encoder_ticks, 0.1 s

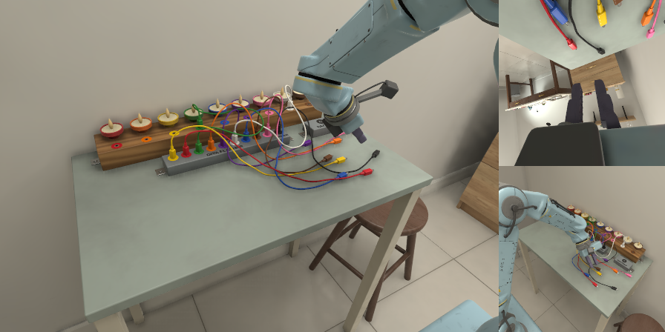R joints -26 24 -23 112 -57 70 -68, 494 -65 902, -6 -66 -75, 97 -21 10, 18. Torso joints 374. Base. Camera 91 419 1244, 71 -38 -60, -45 -89 2
1756,2323,1789,3319,1400,2848,1277,18,374,0,0,2048

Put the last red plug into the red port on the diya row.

1712,2365,1766,3397,1326,2784,1332,18,374,0,0,2048
